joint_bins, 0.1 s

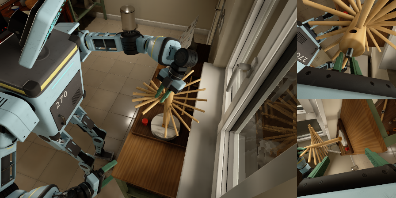R joints 4 41 5 115 -83 60 31, 404 -249 958, 42 83 -37, -17 -33 -93, 110. L joints 112 6 -81 37 119 -108 104, 548 50 1179, -37 -35 -86, 86 -48 -17, 21. Torso joints 495. Base. Camera 642 -460 1815, -17 60 -78, 96 27 -1

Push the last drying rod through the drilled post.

128 128 128 128 128 128 128 255 129 134 133 146 130 137 141 50 128 128 128 128
